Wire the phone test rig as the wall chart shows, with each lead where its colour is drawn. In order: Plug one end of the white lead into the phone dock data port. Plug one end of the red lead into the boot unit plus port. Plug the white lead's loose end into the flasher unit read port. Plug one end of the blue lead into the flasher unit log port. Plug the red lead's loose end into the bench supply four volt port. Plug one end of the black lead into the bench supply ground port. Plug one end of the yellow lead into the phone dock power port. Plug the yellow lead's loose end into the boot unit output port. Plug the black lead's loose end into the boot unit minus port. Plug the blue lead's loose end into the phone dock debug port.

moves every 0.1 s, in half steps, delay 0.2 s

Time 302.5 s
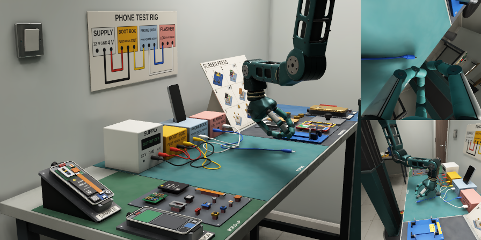C513 R587599632564570468563429469019t500505642i521512652m479512653e588536586

R500504500
R498524500500494500500t500500499
R498542500502488502500
R498548500502490502500
R498544500500492500500
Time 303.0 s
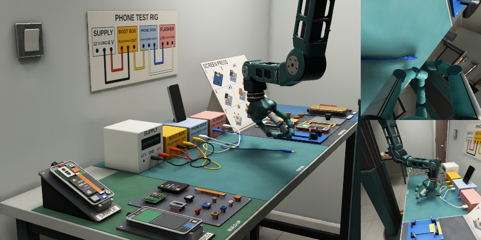C513 R587601632565570469563429470020t500507638i521512652m479512653e588536586

R500536500500496500500
R500526500t500500501
R502514500t500500499
R502508498t500499498
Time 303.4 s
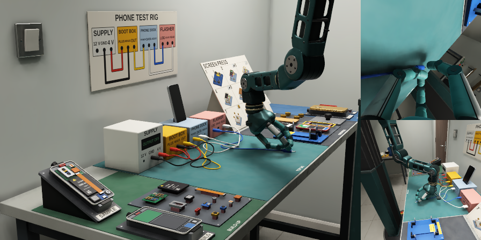C513 R587610633566570474565429474020t500507638i521512652m479512653e587535587

Rt500495499
Rt500492500
Rt500491501
Rt500490503
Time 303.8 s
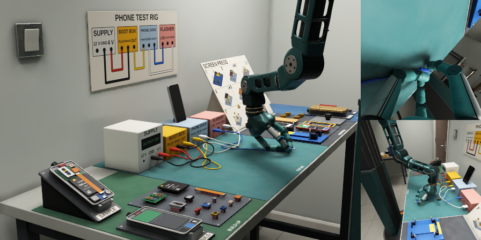C513 R587611633566571474566429473022t500511633i521512652m479512653e587535587

hold
Rt500493504i498499501
Rt500494504i487492499m515492497
Rt500495504i486492498
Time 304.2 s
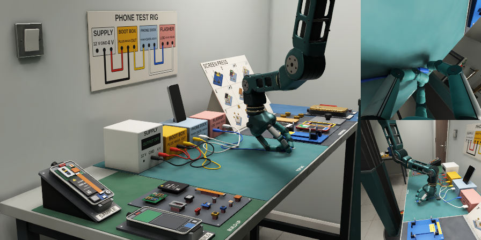C513 R587611632565571474566430473021t500508629i521512652m479512653e587535587

Rt500496505i485491496m515491496
Ri484491493m514492494
Rt500496506i483490492m517490492
Rt500497506
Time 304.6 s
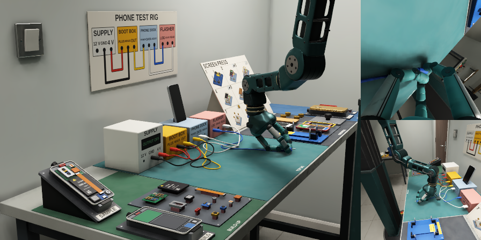C513 R587611632565571474566430473007t500508629i513507653m488507652e587535587

Rt500497506
Rt500497506
hold
hold
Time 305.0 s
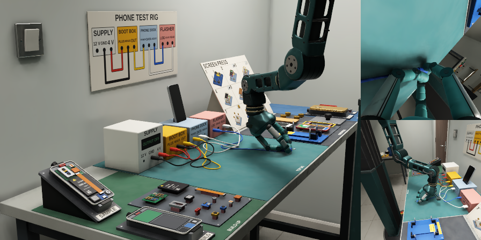C513 R587611633566571474566429473007t500509632i512507654m489506653e587535587

hold
Rt500510493
Rt500519478
Rt500522475
Rt500513479
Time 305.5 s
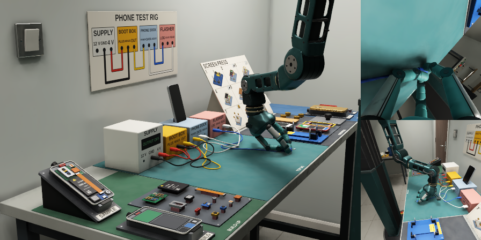C513 R587611633566571474565429473008t500510634i512507654m489506654e587535587

Rt500504489
Rt500499496
Rt500498500
hold
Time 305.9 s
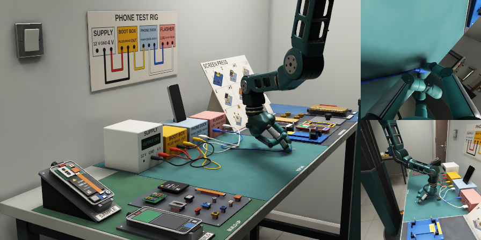C513 R587611633566570474565429474022t500531606i512507654m489506654e587535588

hold
hold
R502486498
R498466500500496502500
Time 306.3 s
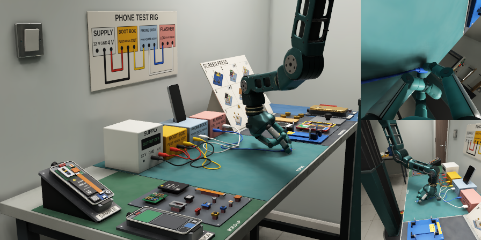C513 R587611633566570474565429474021t500529606i512507654m489506654e587535588

R488452505500482502500
R477450510500466504500
R469458512500450504500
R463470515500442504500
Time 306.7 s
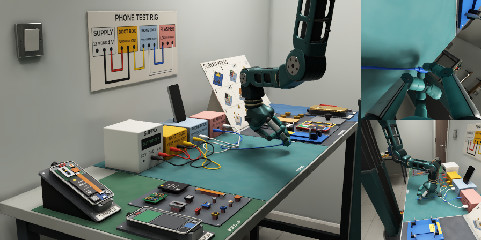C513 R585604634567571480568430479020t500529606i512507654m489506654e588536585

R463476517500438506500
R463478517498438506500
R465478517498438506500
R465478517498438506500
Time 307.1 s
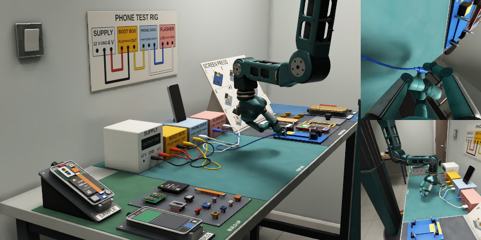C513 R578597638566574509573433510020t500529606i512507654m489506654e589536580

R465480517496438504500
R465482517496438504500
R467486517496438504500
R467488517496438504500
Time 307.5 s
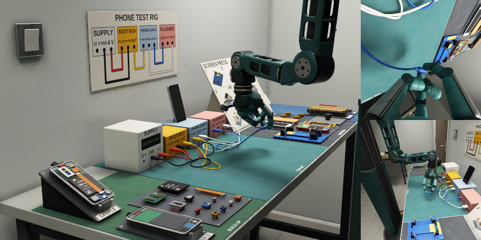C513 R570593642553577536563436543020t500529606i512507654m489506654e591536577

R467492517496438502500
R467494517496438502500
R467496517496438502500
R467500517496436500500
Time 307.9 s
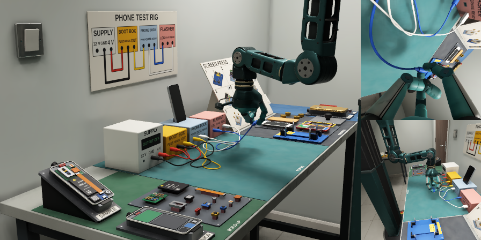C513 R562591646530579553539439569020t500529606i512507654m489506654e592537576

R465504515496436500500
R465504515496438500500
R465506517496438500500
R465510517496436498500
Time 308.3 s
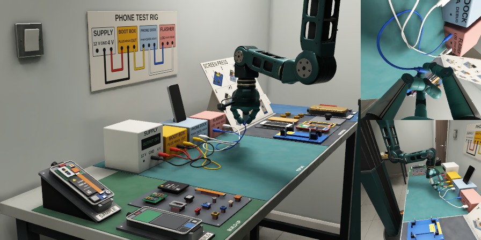C513 R554591649503581558504442581020t500529606i512507654m489506654e592537576

R465512515496436498500
R463512515496438498500
R463512517496438498500
R461512519498436498500
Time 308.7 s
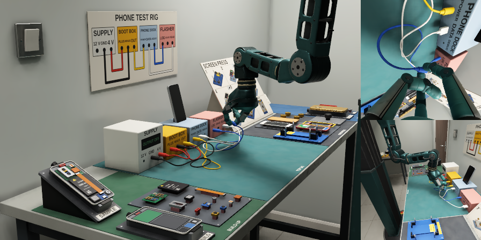C513 R546593652477583551466444576020t500529606i512507654m489506654e589536580

R461512517498438498500
R461516517498442496500
R463526515498458496500
R467536509498474496500
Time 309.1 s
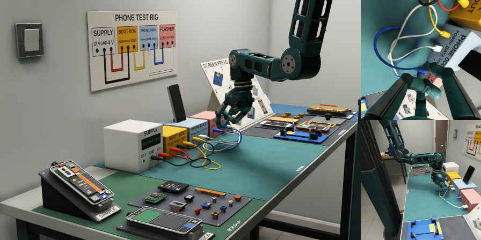C513 R537596656459584534435446554020t500529606i512507654m489506654e585535588

R472538504498488498500
R480532502
R490520501500500500500
hold
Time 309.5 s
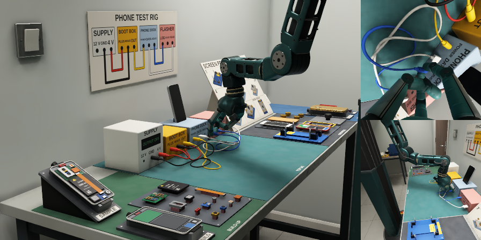C513 R530603657455586526426449543020t500529606i512507654m489506654e579533596

hold
hold
R500498506498500494500
R501496512493500488500
R499494512493500488500
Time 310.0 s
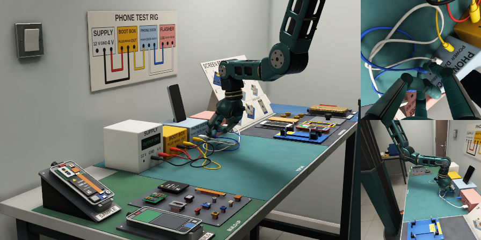C513 R530605658455586526426448543020t500529606i512507654m489506654e578532597

R499496508495500492500
R496498506
R496500504
R492500505
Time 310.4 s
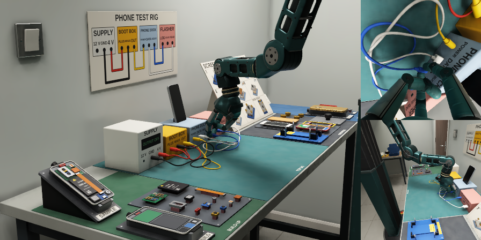C513 R530604660461590522422455545020t500529606i512507654m489506654e575530601

R490500505
R488500507
R490500507
hold
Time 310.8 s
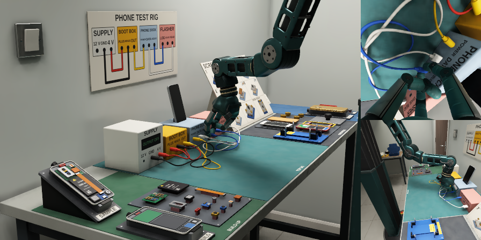C513 R528604661462590522422456545020t500529606i512507654m489506654e573529603

hold
hold
hold
R494500504505500508500
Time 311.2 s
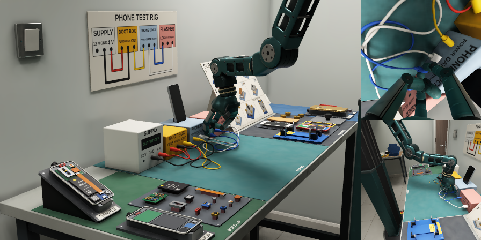C513 R528604661462590522422456545020t500529606i512507654m490506654e573529604

R496500504509500517500
R498500502512500521500
R498500500511502519500
R492498505509502511500
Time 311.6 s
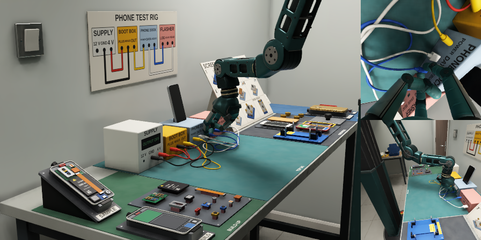C513 R527604661455586525426449543020t500529606i512507654m490506654e575530602

R487498509
R483496511
R479496514
R479496514
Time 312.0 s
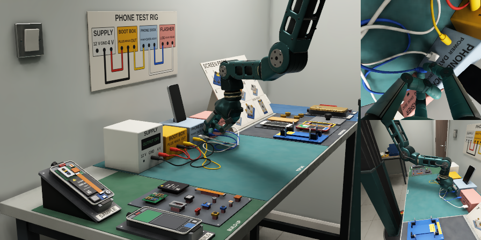C513 R527604661450582529430442541020t500529606i512507654m490506653e578532598

R483496513
R487496511
R489498509
R492498507
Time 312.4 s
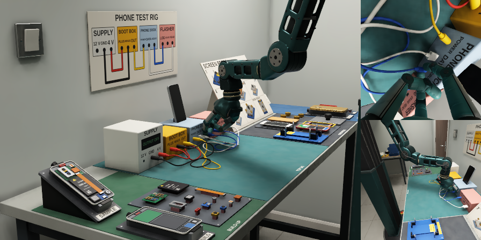C513 R526604662451582529429443542020t500529606i512507654m491505653e577531599

R494498504
R494500504
hold
R494498504
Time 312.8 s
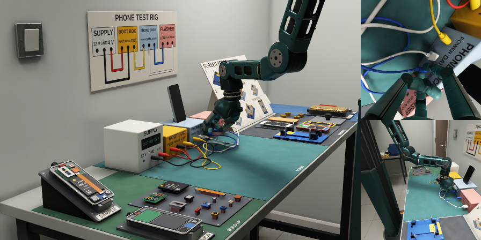C513 R526604662450582530430442541020t500529606i512507654m490506653e578532598

hold
hold
R488498507
R485498509
R481496513
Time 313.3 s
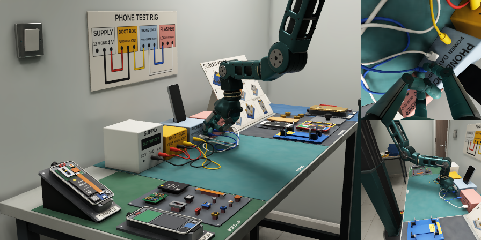C513 R527604662450581530430442541020t500529606i512507654m490506653e578532598

R477496516
R477496516
hold
hold
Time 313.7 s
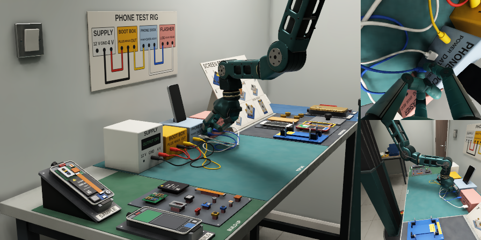C513 R526604662450582529429442541020t500529606i512507654m490506653e576531600

R483498511
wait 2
R487498509
R492498507
R496500502
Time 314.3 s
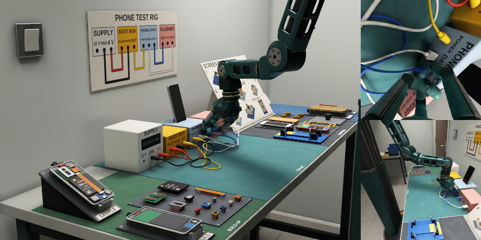C513 R526604662450582529429443541019t500529606i512507654m490506653e576531600

R500500500
hold
hold
Ri502501499m498501499
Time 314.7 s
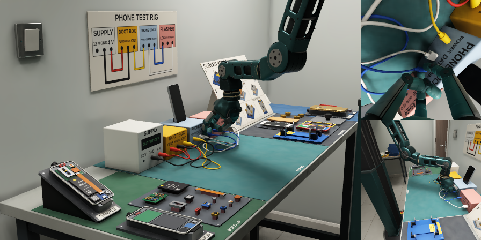C513 R526604662450581530430442541020t500529606i512507654m490506653e577532599

Ri512507500m490506499
Ri510506499m490506499
Ri512507499m489506498
Ri514508502m486508501
Rt500500499i513508504m484509503
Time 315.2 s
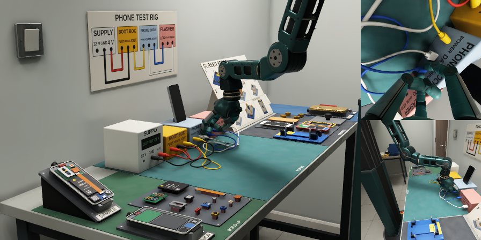C513 R526604662450581530430442541028t500529606i517510652m484509652e577532598

Ri506503504m487508505
Ri496498503m496502504
Rt500500501i490494501m505497503
Ri489494501m510494501
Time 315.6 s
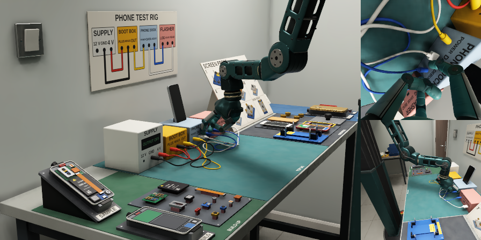C513 R527604662450581530430442541040t500529605i524514654m475514652e578532598

Ri498499499m504498500
Rm501499500
Ri507504499m496502501
R500494500500498502500i509505500m492504502
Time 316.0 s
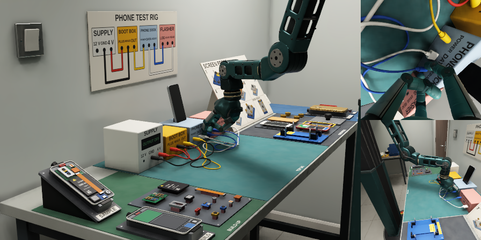C513 R526604662450581530430442541027t500529606i515509655m484509653e578532598

R508482493502498504500i511506501m489506502
R519466489502500506500i510506502m487507502
R533452479505500508500i503502502m490506501
R542442475505500510500i496498500m501500500
